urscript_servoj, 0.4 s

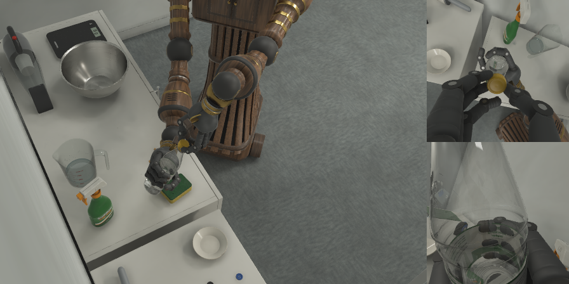R joints 47 -15 34 2 26 51, 892 -37 212, 95 12 30, -2 -91 41, 0, tips 0 -30 142, 23 -17 121, 0 -17 121, -23 -17 121. L joints 77 -12 43 16 -97 75, 794 19 314, 29 -38 -88, -55 -82 17, 20, tips 0 17 144, 23 -17 145, 0 -21 146, -23 0 139. Torso joints 716. Camera 1575 248 1473, -57 -11 -82, -26 96 6
servoj([0.8256, -0.2660, 0.5971, 0.0417, 0.4453, 0.8943]) # right
rq_move(255) # right
set_thumb([0.000, -0.030, 0.142]) # right
set_index([0.023, -0.017, 0.121]) # right
set_middle([0.000, -0.017, 0.121]) # right
set_ring([-0.023, -0.017, 0.121]) # right
servoj([1.3381, -0.2076, 0.7464, 0.2738, -1.7003, 1.3003]) # left
rq_move(214) # left
set_thumb([0.000, 0.017, 0.144]) # left
set_index([0.023, -0.017, 0.145]) # left
set_middle([0.000, -0.021, 0.146]) # left
set_ring([-0.023, 0.000, 0.139]) # left
set_torso([0.716])

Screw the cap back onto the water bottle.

servoj([0.8185, -0.2685, 0.6228, 0.0521, 0.4134, 0.8906]) # right
set_thumb([0.000, -0.024, 0.141]) # right
set_index([0.023, -0.023, 0.113]) # right
set_middle([0.000, -0.024, 0.113]) # right
set_ring([-0.023, -0.024, 0.113]) # right
servoj([1.3508, -0.1953, 0.7083, 0.2819, -1.6815, 0.5165]) # left
rq_move(245) # left
set_thumb([0.000, -0.013, 0.127]) # left
set_index([0.023, 0.005, 0.135]) # left
set_middle([0.000, 0.005, 0.135]) # left
set_ring([-0.023, 0.001, 0.139]) # left
